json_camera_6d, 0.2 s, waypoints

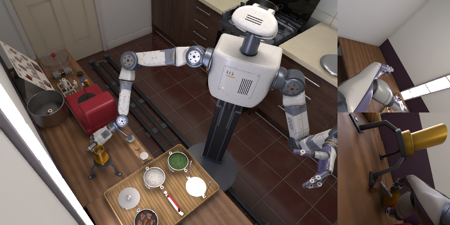R -418 186 1423, -68 44 59, -38 47 -80, 48, tips 16 14 124, 24 74 126, 6 80 126, -10 41 57, -21 41 52. L 477 196 907, -99 13 1, -11 -89 45, 96, tips 15 12 123, 21 -106 124, 4 -106 125, -13 -107 122, -28 -104 102. Base. Camera 1270, 4 -63 -77
{"right": {"position": [-0.418, 0.186, 1.423], "rotation": [0.626, 0.765, 0.152, -0.381, 0.470, -0.796], "gripper": 0.048, "thumb": [0.016, 0.014, 0.124], "index": [0.024, 0.074, 0.126], "middle": [0.006, 0.080, 0.126], "ring": [-0.010, 0.041, 0.057], "little": [-0.021, 0.041, 0.052]}, "left": {"position": [0.477, 0.196, 0.907], "rotation": [-0.068, -0.445, -0.893, -0.107, -0.887, 0.450], "gripper": 0.096, "thumb": [0.015, 0.012, 0.123], "index": [0.021, -0.106, 0.124], "middle": [0.004, -0.106, 0.125], "ring": [-0.013, -0.107, 0.122], "little": [-0.028, -0.104, 0.102]}, "base": [0.000, 0.000, 0.000]}

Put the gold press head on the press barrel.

{"right": {"position": [-0.417, 0.153, 1.399], "rotation": [0.593, 0.805, 0.009, -0.431, 0.327, -0.841], "gripper": 0.030, "thumb": [0.017, 0.040, 0.119], "index": [0.023, 0.065, 0.124], "middle": [0.006, 0.063, 0.122], "ring": [-0.010, 0.043, 0.056], "little": [-0.021, 0.042, 0.051]}, "left": {"position": [0.478, 0.196, 0.908], "rotation": [-0.067, -0.445, -0.893, -0.107, -0.887, 0.450], "gripper": 0.096, "thumb": [0.015, 0.012, 0.123], "index": [0.021, -0.106, 0.124], "middle": [0.004, -0.106, 0.125], "ring": [-0.013, -0.107, 0.122], "little": [-0.028, -0.104, 0.102]}, "base": [0.000, 0.000, 0.000]}
